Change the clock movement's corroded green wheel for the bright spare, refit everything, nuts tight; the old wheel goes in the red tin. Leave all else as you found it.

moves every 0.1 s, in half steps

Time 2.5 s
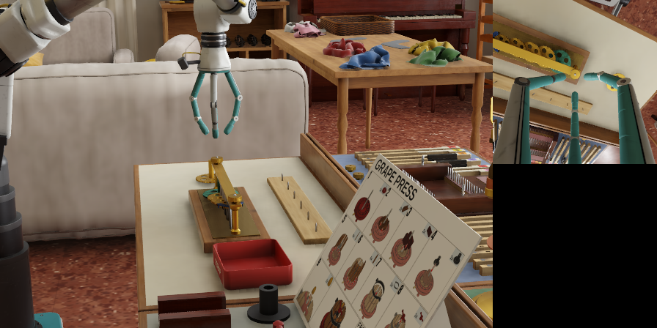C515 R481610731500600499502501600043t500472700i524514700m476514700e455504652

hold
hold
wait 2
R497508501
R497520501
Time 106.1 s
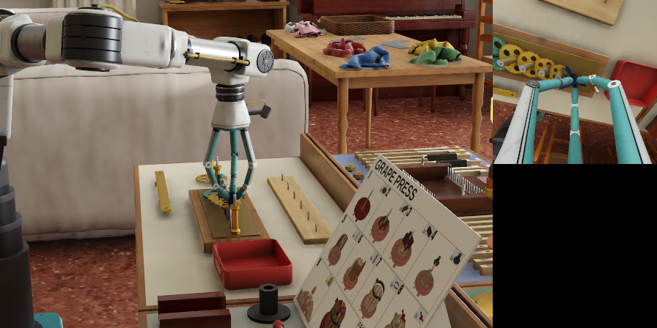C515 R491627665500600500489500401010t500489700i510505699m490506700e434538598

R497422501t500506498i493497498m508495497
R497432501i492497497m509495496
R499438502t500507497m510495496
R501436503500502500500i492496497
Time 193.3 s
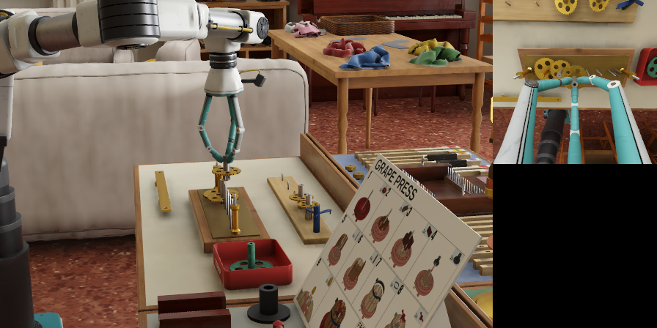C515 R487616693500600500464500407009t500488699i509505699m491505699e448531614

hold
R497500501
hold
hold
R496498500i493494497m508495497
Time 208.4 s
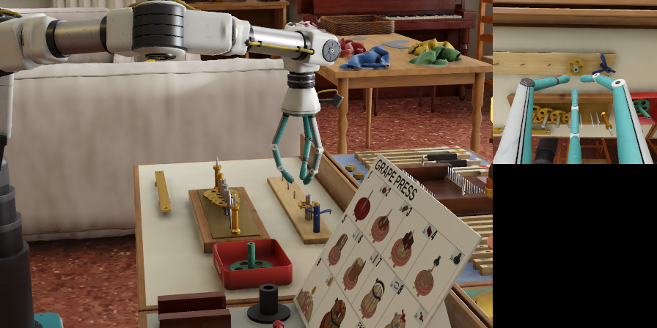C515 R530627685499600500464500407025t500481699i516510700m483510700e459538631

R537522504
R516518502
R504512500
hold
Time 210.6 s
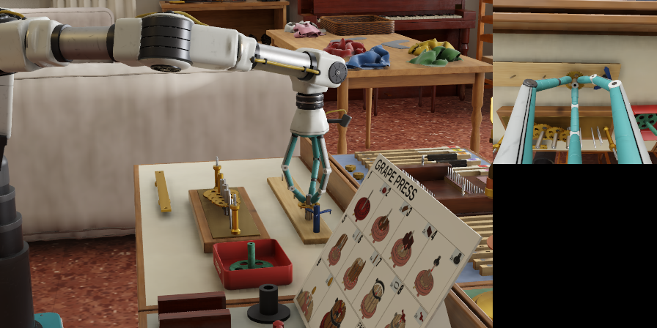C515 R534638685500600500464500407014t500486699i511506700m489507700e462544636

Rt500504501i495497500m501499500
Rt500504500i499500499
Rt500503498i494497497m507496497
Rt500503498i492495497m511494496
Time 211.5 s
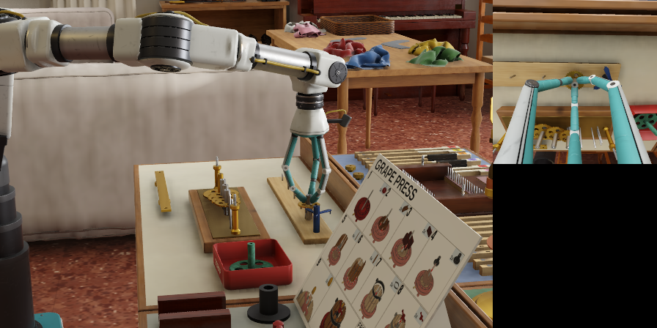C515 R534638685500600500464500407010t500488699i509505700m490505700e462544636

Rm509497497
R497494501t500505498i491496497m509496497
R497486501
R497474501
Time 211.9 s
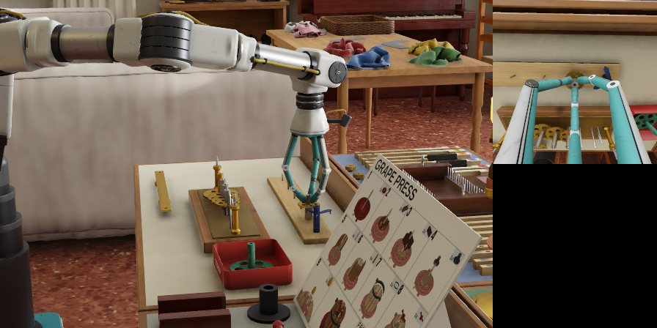C515 R534638685500600500464499407009t500489699i509505700m490506700e462544636

R497460501i491495497
R497450501i490495496
R496444500i490494496m510495497
R491444501t500506498i489494496m510495496
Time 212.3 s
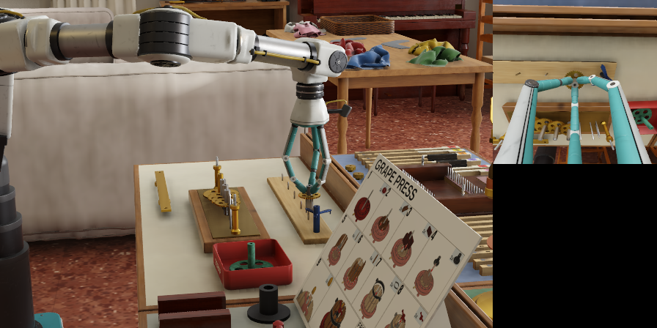C515 R534631685500600500464500407009t500489699i509505700m490505700e461541635

R475438497
R454434491
R422438480
R391446471e449466411
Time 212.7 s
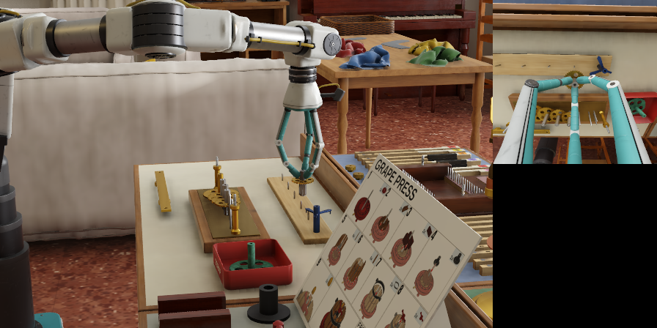C515 R528622684500600500464500407009t500489699i509505700m491505700e458536629

R369454467
R361458465
R359462465
R365466467
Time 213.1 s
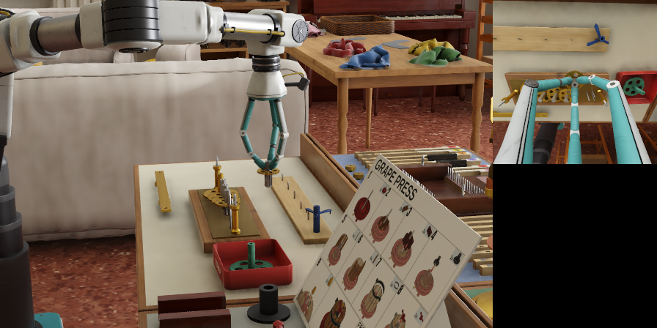C515 R508616679501600500464500407009t500489699i509505700m490505700e448532613

R382478472
R404492478
R437508486
R462520492
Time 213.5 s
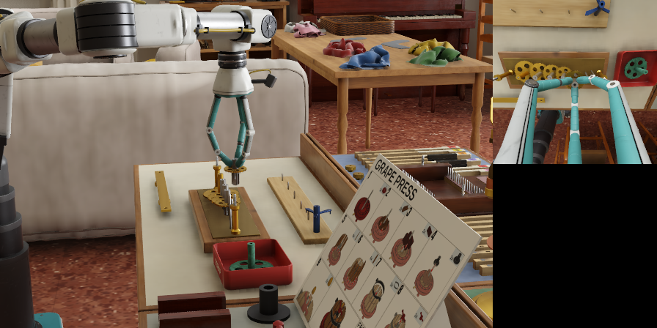C515 R492614675501600500464500407009t500489699i509505700m490505700e439534603

R482520497
R492514499
R496506500
hold
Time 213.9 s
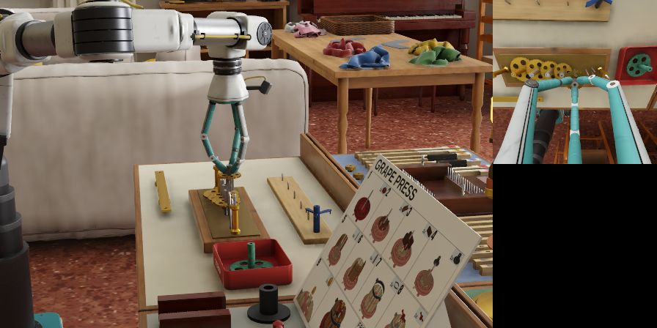C515 R490617674500600500464500407009t500489699i509505700m490505700e438535602

hold
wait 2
R496498500
R496500500
R494504500i489495496m510496497e497498497
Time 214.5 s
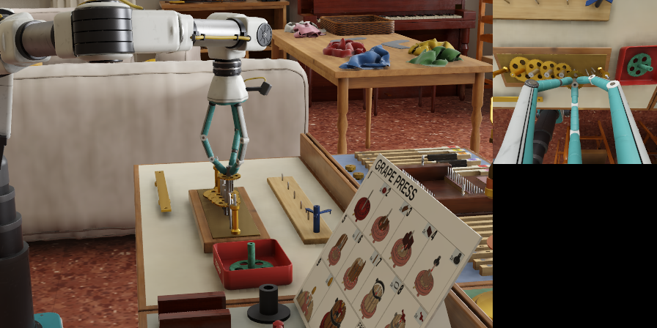C515 R490617674500600500464500407009t500489699i509505700m490505700e438535602

R496506500
R497508501
R497508501
R497510501
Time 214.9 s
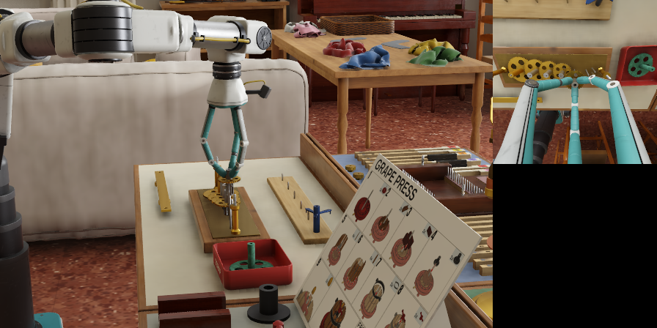C515 R490619674500600500464500407009t500489699i509505700m490506700e438535602

hold
R497502501
hold
R497498501
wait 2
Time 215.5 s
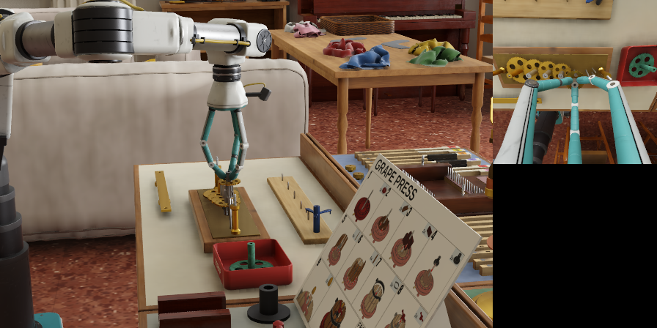C515 R490620674500600500464500407009t500489699i509505700m490506700e438535602

R499504502
R499514502
R499526504
R499538504
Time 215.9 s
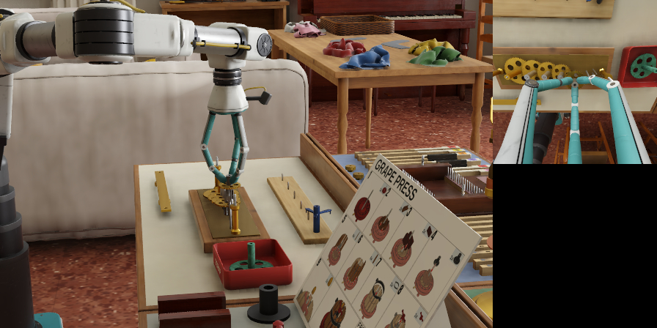C515 R490623674500600500464500407009t500489699i509505700m490506700e439536602

R499544504
R499546502
R499540502
R497532501
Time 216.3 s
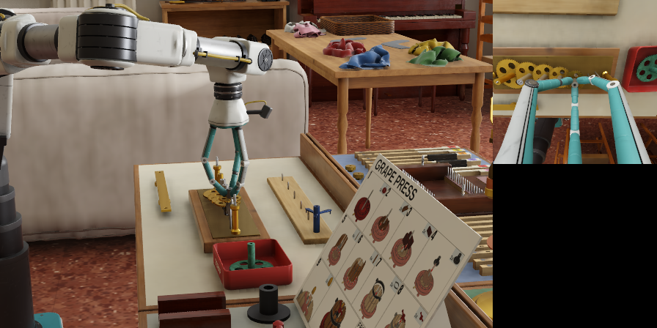C515 R490630674500600499464499407009t500489699i509505700m490506700e440538603

R497520501501500498500
R497512501t500504499i492496497m508497497
Rt500501500i497499499m503499499
Rt500499500i501500500m499500500
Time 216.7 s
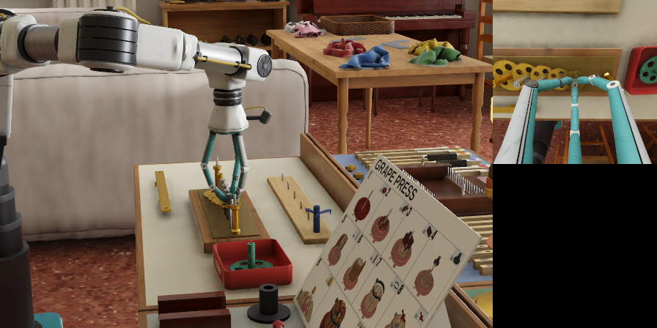C515 R490633674500600500464500407011t500488699i509506700m489506700e440539603

Rt500499500i501501500m499501500
Rt500498500i502501500m499501500
Rt500498500i502501500m498501500
Rt500494500i506503500m494503500
Rm495503499
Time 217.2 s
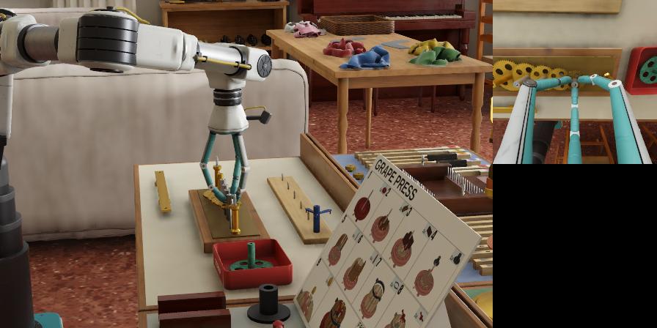C515 R490633674500600500464500407019t500484699i513508700m486508700e440540603

Rt500497500
hold
hold
Ri500500499
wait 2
R497488501
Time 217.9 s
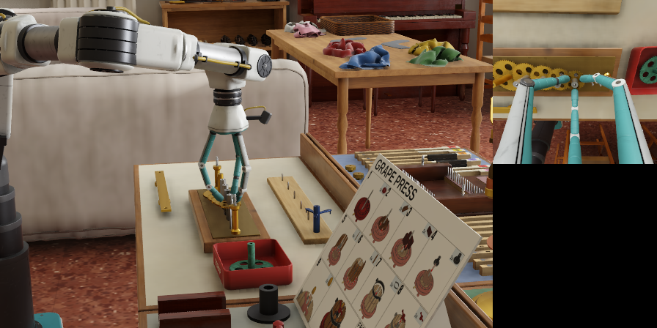C515 R490633674500600500464500407026t500481699i516509699m483510700e440540603

R497476501t500501500i499500500m502499500
R499458502t500503499i495497498m505497498
R504446501t500501500i499500500m501499500e496484499
R522450498500502500500t500502499i497498499m503498499e502484505
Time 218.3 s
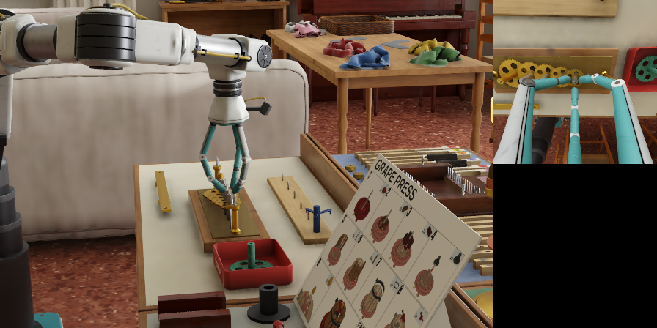C515 R490627674500600500464500407021t500483699i514508699m485508699e439538603

R548462493500504500500t500499501i502501501m499501501e513486516
R580480488500506500500m499501501e527494530
R608492482500508500500e539498543
R626500478500510500500e544500552
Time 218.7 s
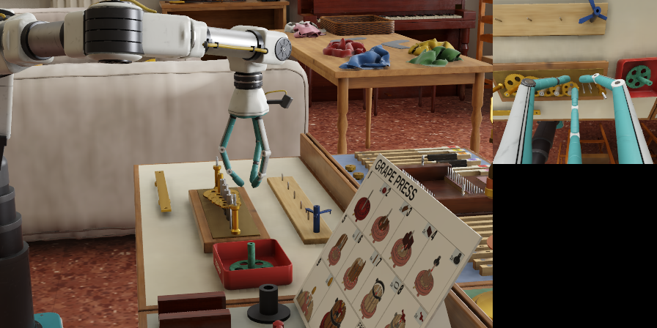C515 R503624672500600500461500408023t500482700i515509699m485509700e443536606

R635504477500512500500
R638506476499512497500
R637508478499510497500
R621508480499508497500
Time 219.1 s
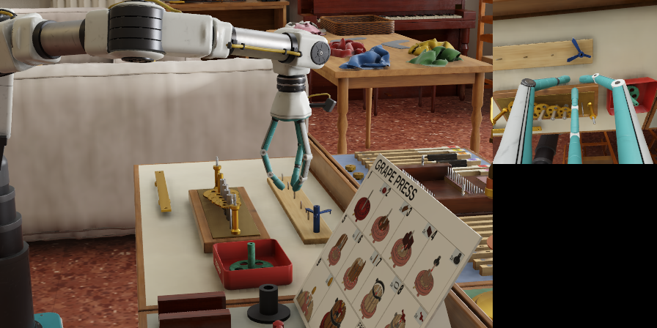C515 R525625668499600500455499411023t500482700i515509699m485509700e451537617

R599512483499506497500
R566518489
R537520493
R516518498501502498500
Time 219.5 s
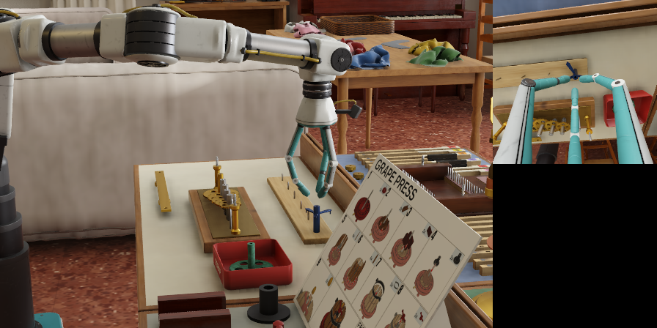C515 R536629665499600500453499412023t500482700i515509699m485509700e457540625

R504512500
hold
hold
hold
hold
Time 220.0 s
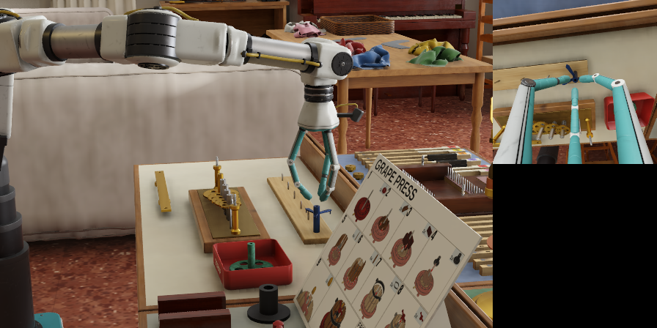C515 R536630665500600500453500412023t500482700i515509699m485509700e457541626

R497508501498498499500
R496520500498496499500
R496532500
R496538500501496498500
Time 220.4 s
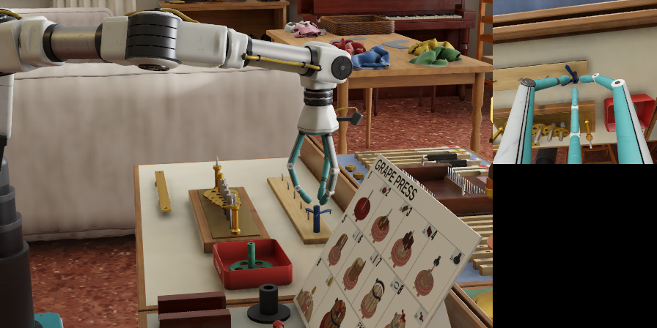C515 R536633665500600499454499411023t500482700i515509699m485509700e457542626

R497532501
R497522501
R497510501500500500500
R497502501
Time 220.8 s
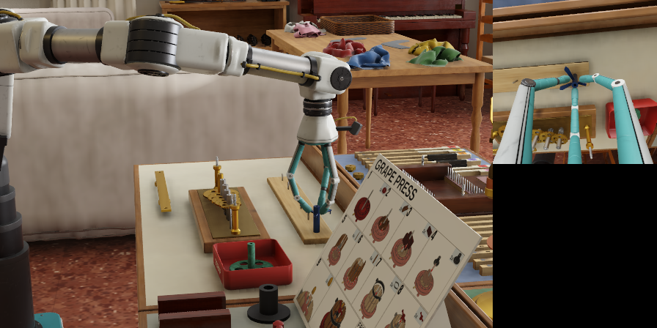C515 R536637665500600500455500411023t500482700i515509699m485509700e457545626

hold
Rt500503500i498499500m503498500
Rt500505500i496498500m505497500
Rt500505500m505497500
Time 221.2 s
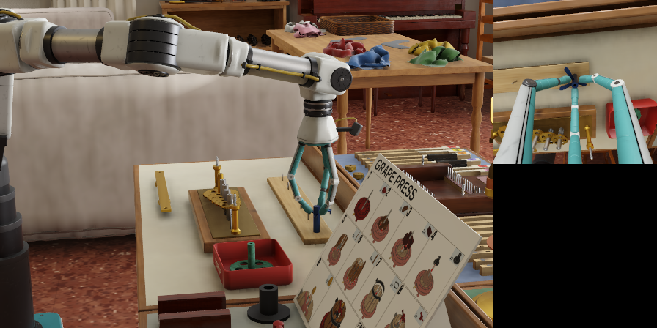C515 R536638665500600500455500411017t500485700i513508699m488507700e458545626

Rt500505500i496498500m505497500
Rt500505500i497498501m505497500
Rt500501499i496498500m501500499
Rt500504498i496497498m506497497
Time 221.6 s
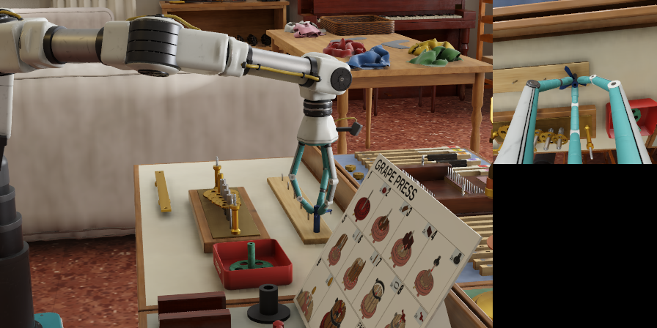C515 R536638665500600500455500411011t500488700i510506700m490506701e458545626

Rt500508497i492495496m511493495
Rt500506498i495497497m508495497
hold
Rt500505499
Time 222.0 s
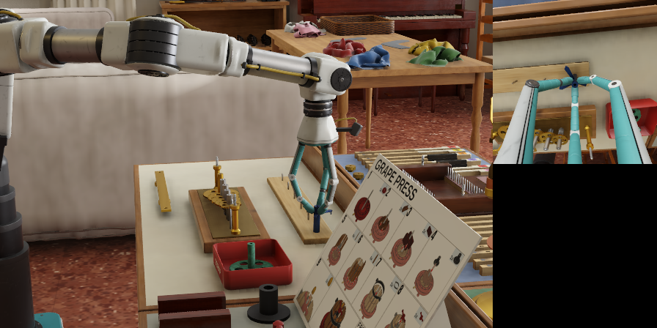C515 R536638665500600500455500411010t500489699i510506699m491506700e458545626

hold
hold
R497486501
R497474501
R497460501
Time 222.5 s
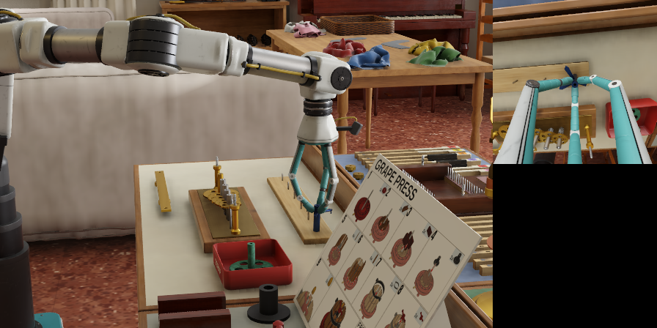C515 R536637665500600500455500411010t500489700i510506699m491505700e457544626

R497450501
R496446500
R491446501500498500500
R474442501500494500500t500506498i493496498m508495497e488472482
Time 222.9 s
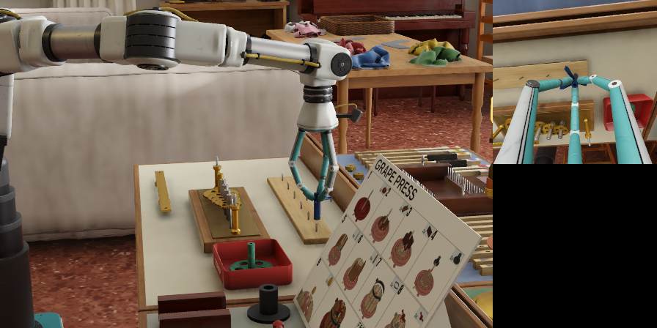C515 R536629665500600500455500411010t500489700i510506699m491506700e457541625

R451436500500490500500t500507498m509494497
R418434501500484500500t500507497i492495497
R391434499500478500500
R377436497500472500500
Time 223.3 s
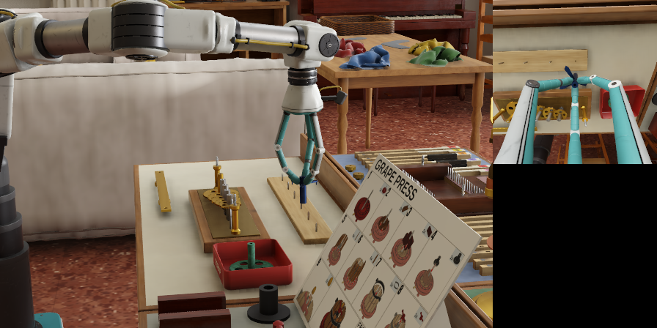C515 R526620665501600500462500408009t500489699i510506699m491506700e451536617

R370436499500470500500
R368436498499470502500
R370440499499470502500
R380456499499474502500e441498443
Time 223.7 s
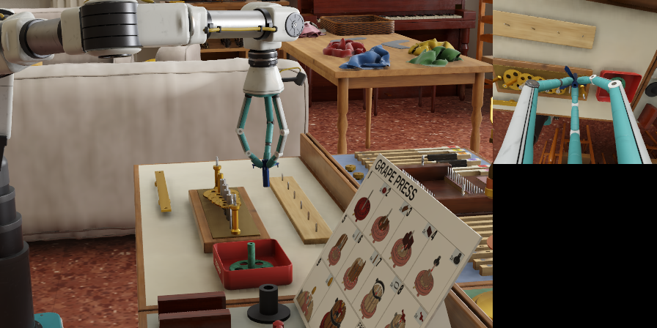C515 R506611665501600500477500403009t500489699i510506699m491506700e440534604

R396478498499478502500
R423512500499484502500
R449540499499488502500
R472550500
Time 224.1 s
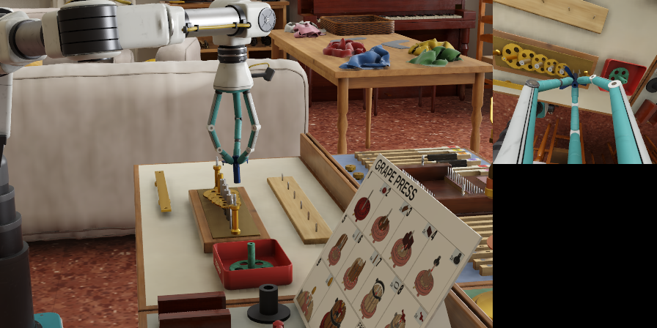C515 R493610665501600500487500401009t500489699i510506699m491506700e433535598

R487544501
R493530502
hold
R497508501
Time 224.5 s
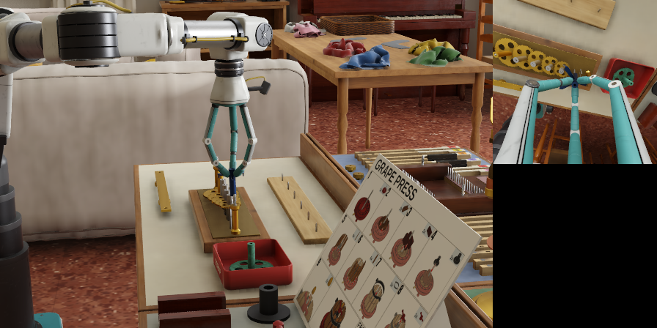C515 R491617665500600500489500401009t500489699i510506699m491506700e433537597

hold
Rt500506499i491496497m509493496
hold
hold
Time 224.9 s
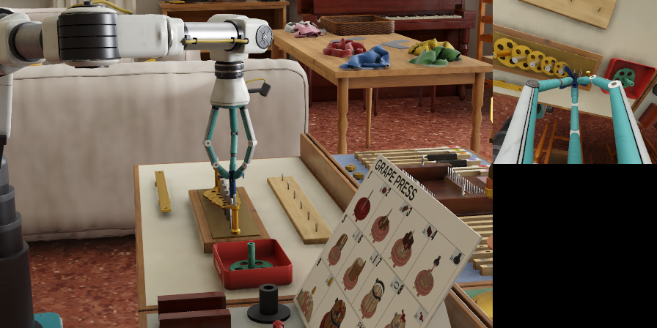C515 R491617664500600500489500401009t500489700i509506699m490505700e433537597

hold
R495496502500496500500
R492498503500494500500
R492502503500494500500
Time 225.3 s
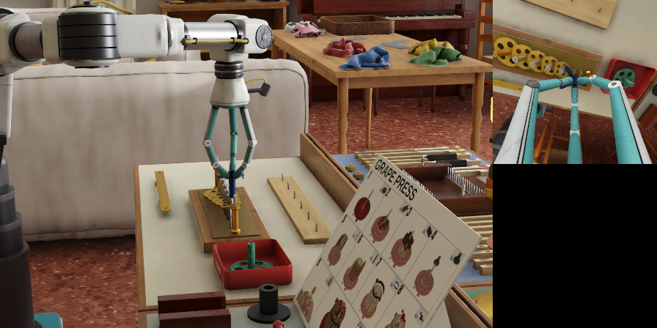C515 R491617665500600500490500400009t500489700i509506699m490505700e433537597

R494506504
R497510503
R497510503
R497510501t500507497i493495497m510495496
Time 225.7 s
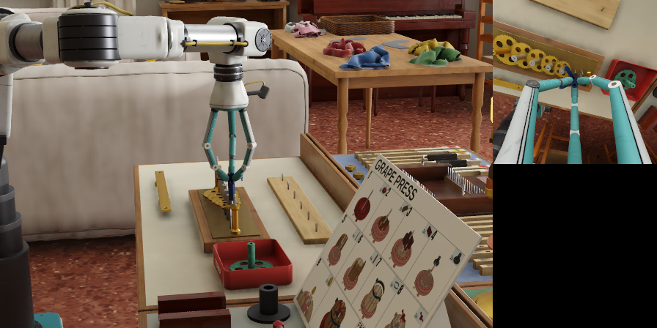C515 R491619665500600500492500400009t500489700i509506699m490505700e433537597

hold
R497504501
R497500501
hold
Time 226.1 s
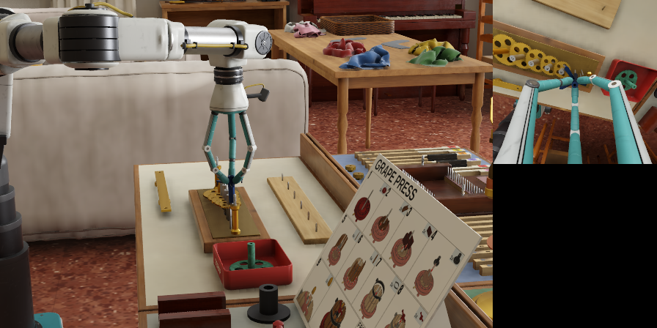C515 R491620665500600500492500400009t500489699i510506699m491506700e433538597

hold
R497504501
R499514502
R499528502
R499538502
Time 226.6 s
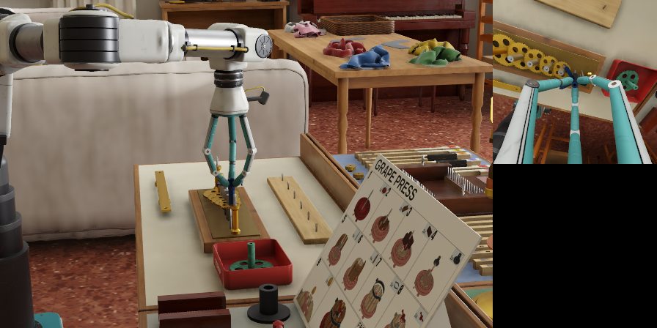C515 R491622665500600500492500400009t500489699i510506699m491506700e434538597

R499544502t500506498m509493496e507506505
R498546499
R499540502
R497532501
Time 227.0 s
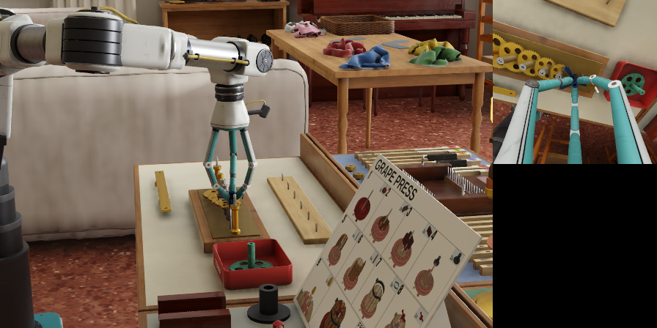C515 R491630665500600500492500400009t500489699i510506699m491505700e435539598

R497522501t500505499i493496497m508494497
R497512501t500503499i496498498m505496498
Rt500501500i499499500m502499500
Rt500500499i501500500m500501500
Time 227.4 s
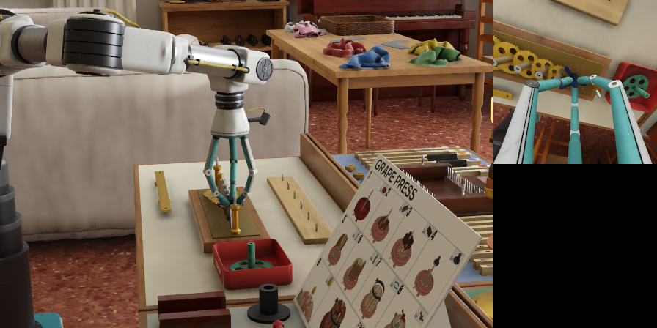C515 R491633665500600500492500400010t500488699i510506699m490505700e435540598

Rt500499500i501500500m499501500
Rt500498500i501501500m498500500
Rt500497500i502501500m498501499
Rt500496500i504502500m495503499
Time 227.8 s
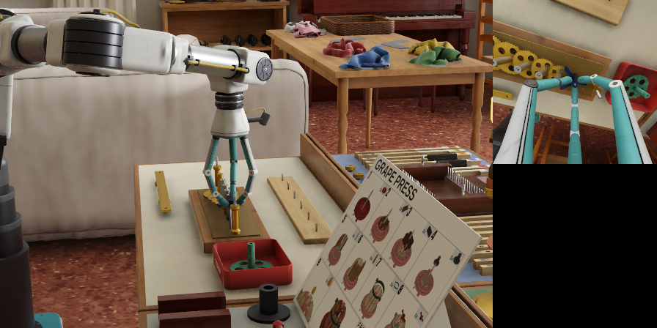C515 R491633665500600500492500400015t500486699i512507699m488507700e435540598

Rt500497500
Rt500498500
hold
Rt500499500
Rm501500500
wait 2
R497488501
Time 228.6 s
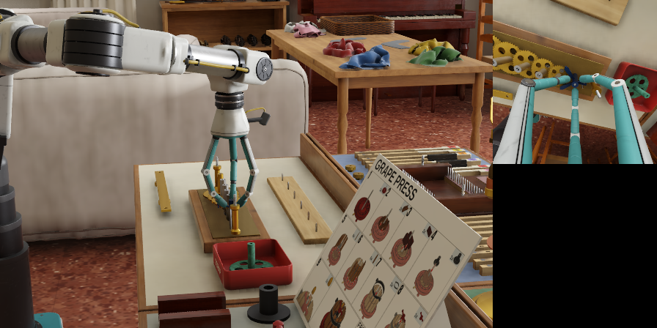C515 R491633665500600500492500400023t500482699i515509699m485509699e435540598

R497476501t500497500i503502500m497501500
R497458503t500491500i508505500m492504500
R495444507t500487500i512507500m488507500
R488436521500502500500t500487500i512507500m488507500
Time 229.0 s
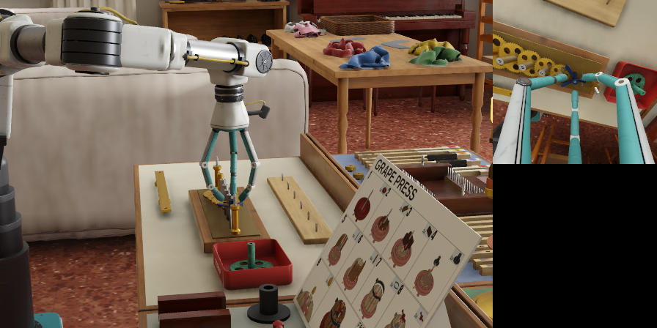C515 R491628665500600500492500400041t500473699i523513699m477513699e434539598

R479436539500504500500
R462454569500506500500
R446478595500508500500e534478535
R434498614499510502500
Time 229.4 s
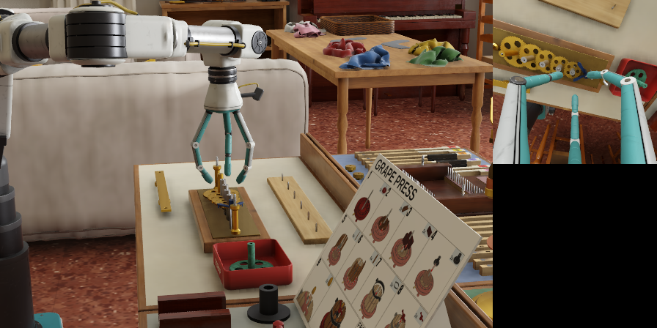C515 R487621673501600500489500401058t500465699i531518699m469518699e437536601

R431506623499512502500
R429510627500514500500
R429510629500514500500e561482580
R427512628500514500500e562484588
